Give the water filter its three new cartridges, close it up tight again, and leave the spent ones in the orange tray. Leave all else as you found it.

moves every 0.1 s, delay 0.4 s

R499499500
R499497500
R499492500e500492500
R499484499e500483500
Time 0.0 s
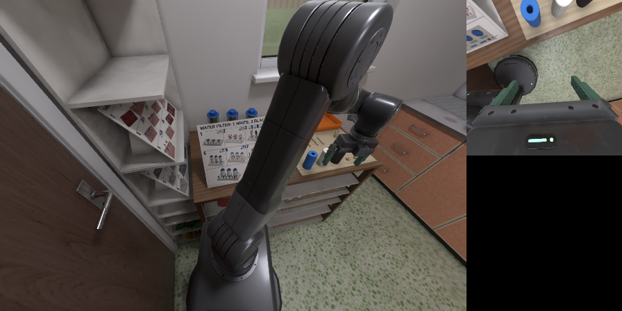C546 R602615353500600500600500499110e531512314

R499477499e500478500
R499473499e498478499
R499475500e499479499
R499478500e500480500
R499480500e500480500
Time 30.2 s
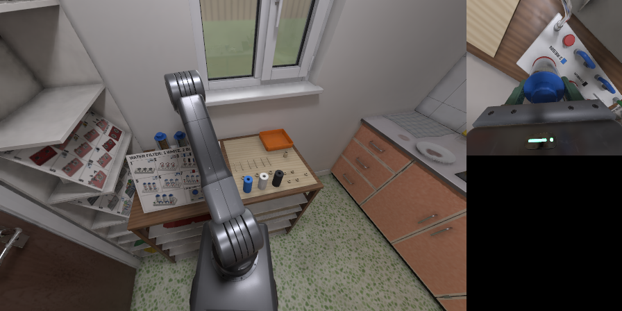C546 R446658443500600500442500418070e464550366

R501498499500448501500
R501498499500448501500
R501498499500448500500
R501498499500448500500
R501498499500448500500
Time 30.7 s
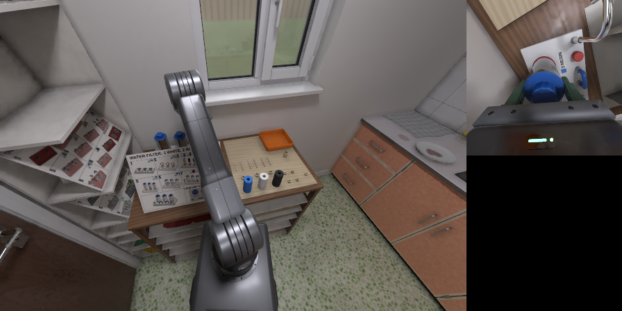C546 R446658443500600500508500400070e464549366

R501498499500448500500
R501498499500448500500
R501498499500448500500
R501498499500447500500
R501498499500447500500
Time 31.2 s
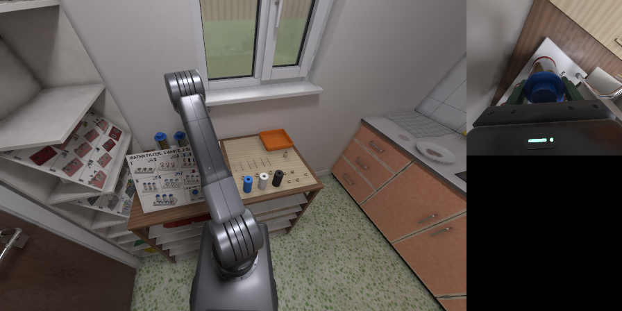C546 R446658443500600500588500452070e464549366

R501498499500448500500
R501498499500448500500
R501498499500448500500
R501498499500448500500
R501498499500448500500
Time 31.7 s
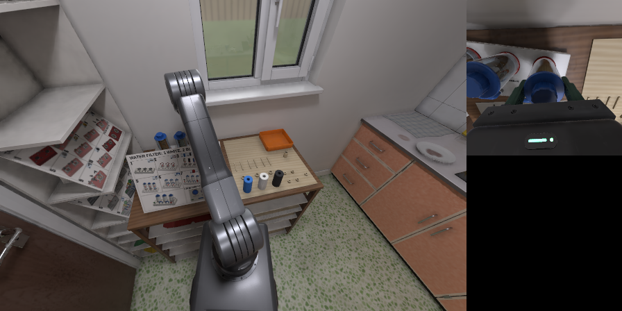C546 R446658443500600500588500548070e464549366

R501498499500448500500
R501498499500448500500
R501498499500449500500
R501498499500457500500
R501498499500469500514
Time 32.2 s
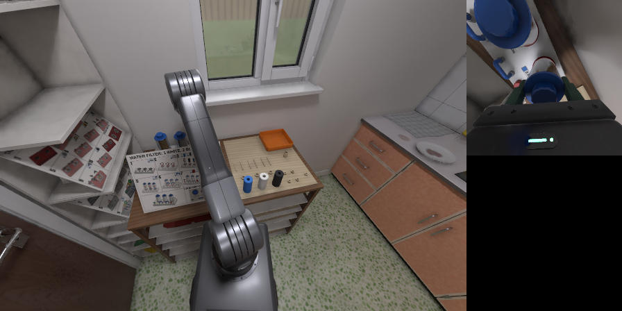C546 R446658443500600500509500600070e464549366

R501498499500483500511
hold
hold
hold
hold
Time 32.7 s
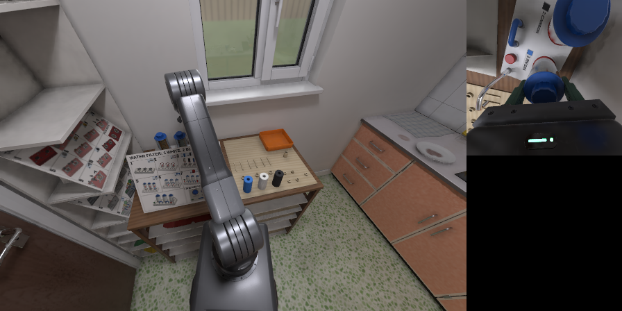C546 R446658443500600500437500578070e464549366

hold
hold
R501499499500515500500
R501499499500532500500
R501499499500543500500
R501499499500549500500
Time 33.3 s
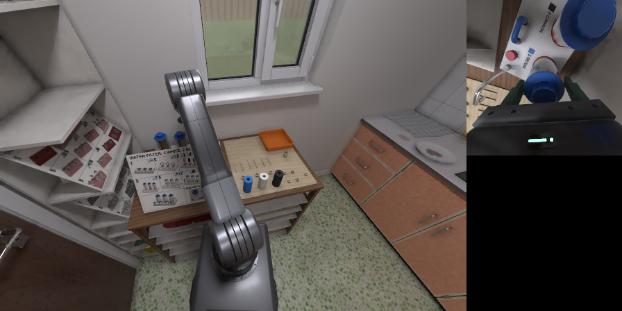C546 R446657443500600500436500577081e464549366

R501499499500551500500
R501499499500552500500
R501499499500552500500
R501499499500552500500
R501499499500552500500
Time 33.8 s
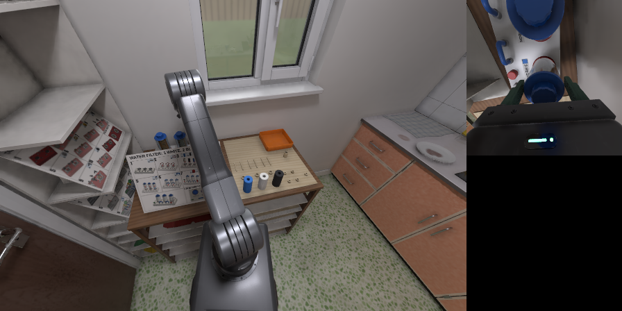C546 R446657443500600500500500600081e464549366

R501500499500552500500
R501500499500552500500
R501499499500552500500
R501499499500552500500
R501499499500552500500
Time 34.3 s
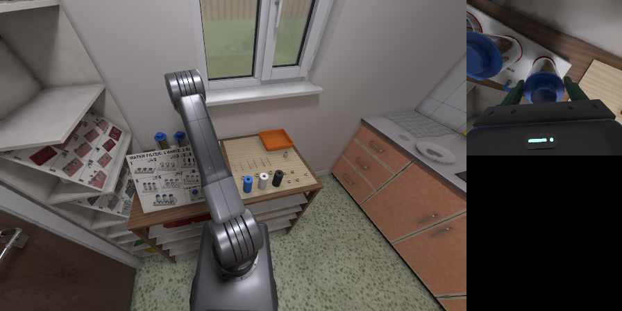C546 R446657443500600500589500546081e464549366

R501499499500552500500
R501499499500552500500
R500499499500553500500
R500499499501553500500
R501499499501552500500
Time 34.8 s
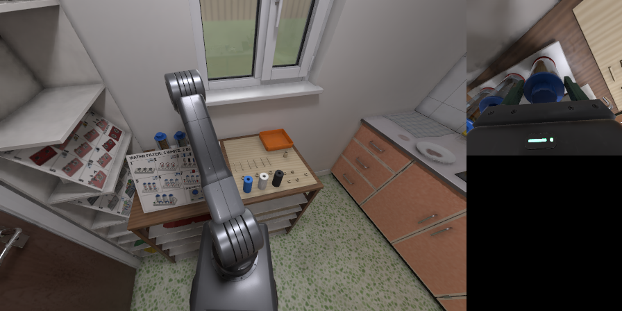C546 R446658443500600500587500451081e464549366

R501499499500552500500
R501499499500552501500
R501499499501550500500
R501499499500542500500
R501499499500531500500
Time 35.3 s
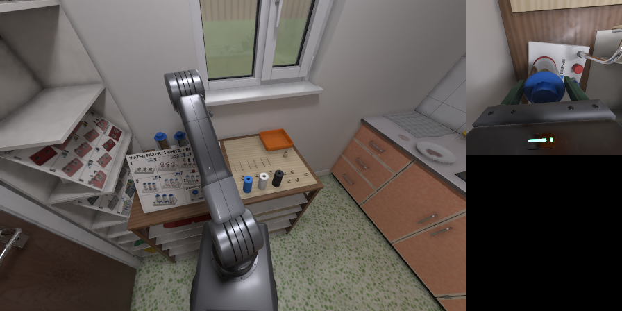C546 R446658443500600500507500400081e464549366

R501499499500517500500
R501499499500506500500
R501499499
R501499499500500500460
R501499499501500500460
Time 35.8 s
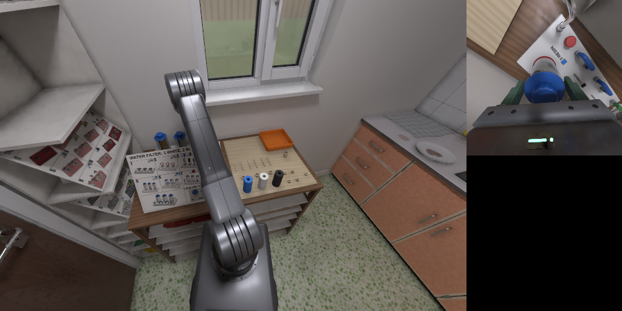C546 R446658443500600500443500418081e464549366

R501499499501499500460
R501499499500499500460
R501499499500498500490
R501499499500486500490
R501499499500471500490
R501499499500460500500
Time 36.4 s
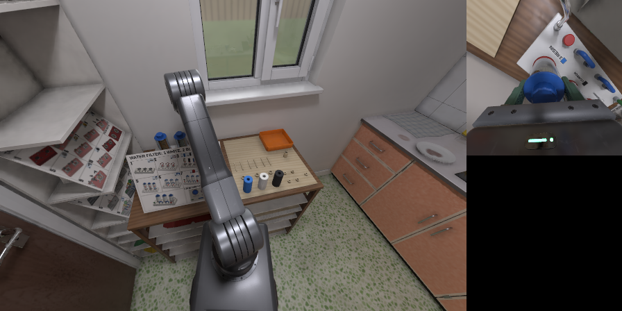C546 R446658443500600500442500418071e464549366

R501499499500454500500
R501499499500452500500
R501499499500452500500
R501499499500451500500
R501499499500451500500
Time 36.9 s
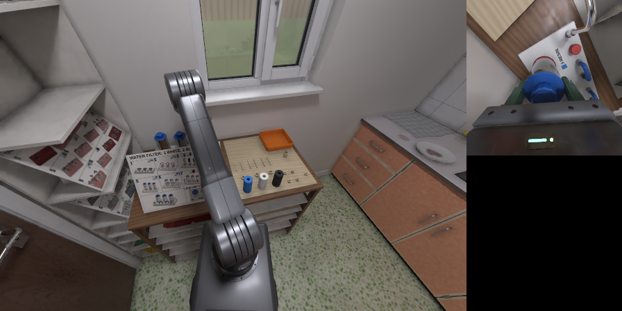C546 R446658443500600500486500401071e464549366

R501499499500451500500
R501499499500451500500
R501499499500451500500
R501499499500452500500
R501499499500452500500
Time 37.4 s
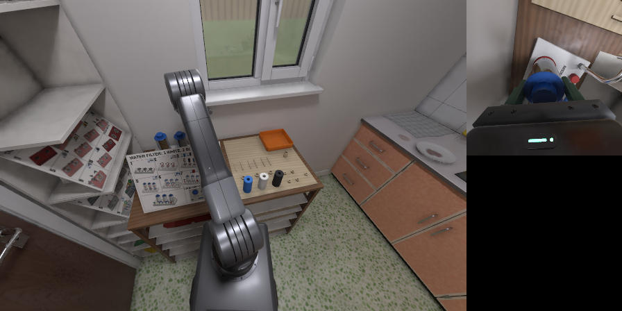C546 R446657443500600500571500429071e464549366

R501499499500453500500
R501499499500460500500
R501499499500470500500
R501496499500484500500
R501494499500495500500
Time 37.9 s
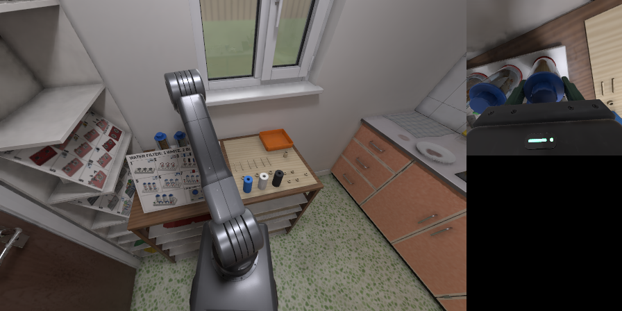C546 R446657443500600500599500513071e464549366

hold
hold
hold
R501489499
R501478499
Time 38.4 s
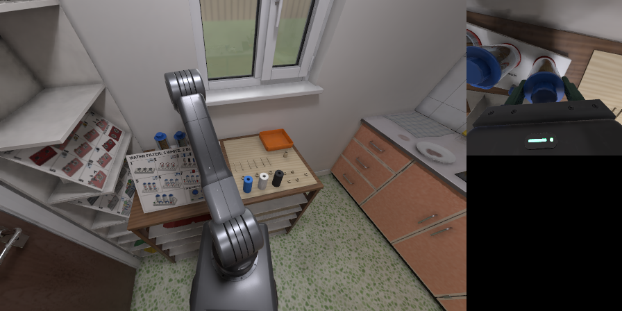C546 R446656443500600500588500548071e464549366

R501467499
R501462499
R501460499
R501461499
R501467499
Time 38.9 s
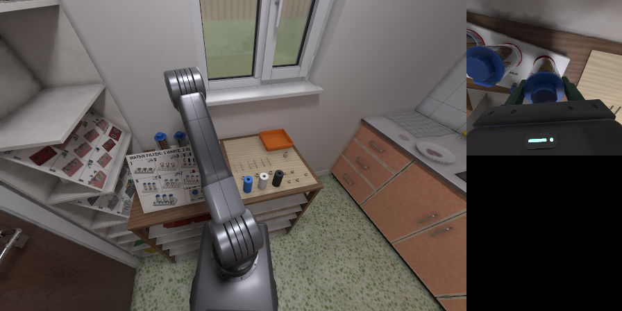C546 R446650442500600500588500548071e466545363

R501476499
R501487499
hold
hold
R512498499
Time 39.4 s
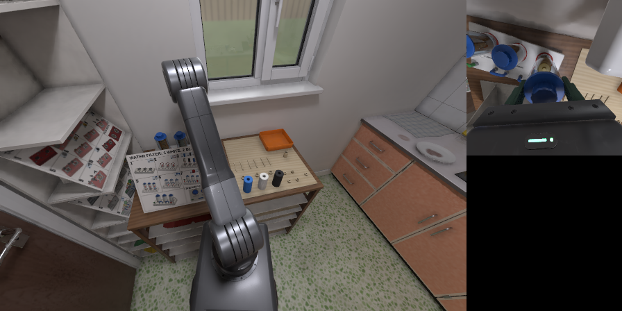C546 R446631443500600500588500548071e468539358

R524498499
R537498498
R545500498
R547510498
R545521498
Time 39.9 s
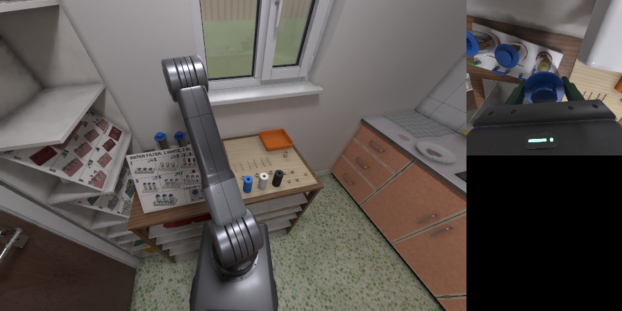C546 R450629443500600500588500548071e471537358

R544526498
R544527498
R544527498
R544527498
R543527498
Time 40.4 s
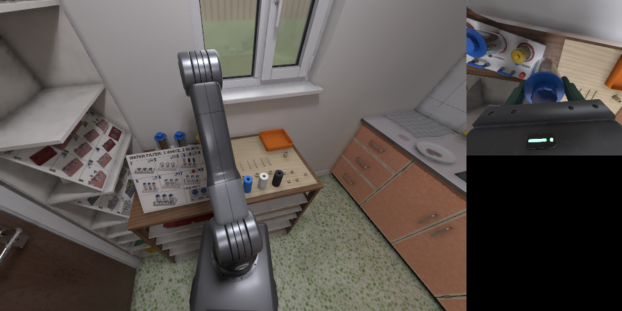C546 R470634443499600500588501548071e479535359

R539529498
R527534499
R514537499
R505531499
R501521498
